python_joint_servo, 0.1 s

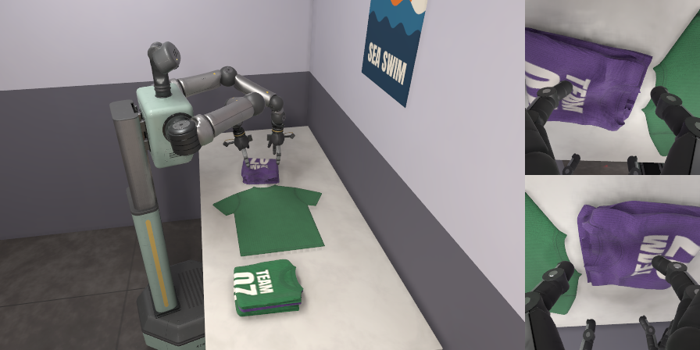R joints 98 -16 -112 86 -72 -2 117, 450 135 924, 20 -5 -98, 26 97 0, 85, tips 0 -52 145, 23 102 129, 0 51 147, -23 103 129. L joints 98 11 -120 71 -67 18 -133, 604 92 925, -4 0 -100, -25 -97 1, 85, tips 0 52 145, 23 -103 129, 0 -51 146, -23 -102 130. Torso joints 788. Base. Camera -151 -1500 1939, 33 77 -54, 92 -40 -1
right.servo_j([1.705, -0.277, -1.947, 1.503, -1.257, -0.033, 2.042])
right.gripper.move(0.085)
right.move_thumb(0.000, -0.052, 0.145)
right.move_index(0.023, 0.102, 0.129)
right.move_middle(0.000, 0.051, 0.147)
right.move_ring(-0.023, 0.103, 0.129)
left.servo_j([1.714, 0.188, -2.086, 1.243, -1.170, 0.319, -2.325])
left.gripper.move(0.085)
left.move_thumb(0.000, 0.052, 0.145)
left.move_index(0.023, -0.103, 0.129)
left.move_middle(0.000, -0.051, 0.146)
left.move_ring(-0.023, -0.102, 0.130)
torso.move(0.788)
base.move(0.000, 0.000, 0.000)

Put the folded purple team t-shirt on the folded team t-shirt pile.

right.servo_j([1.703, -0.276, -1.948, 1.504, -1.256, -0.034, 2.042])
right.move_thumb(0.000, -0.050, 0.145)
right.move_index(0.023, 0.103, 0.129)
right.move_middle(0.000, 0.049, 0.147)
left.servo_j([1.712, 0.186, -2.086, 1.242, -1.169, 0.318, -2.325])
left.gripper.move(0.084)
left.move_thumb(0.000, 0.049, 0.145)
left.move_middle(0.000, -0.049, 0.146)
left.move_ring(-0.023, -0.102, 0.129)
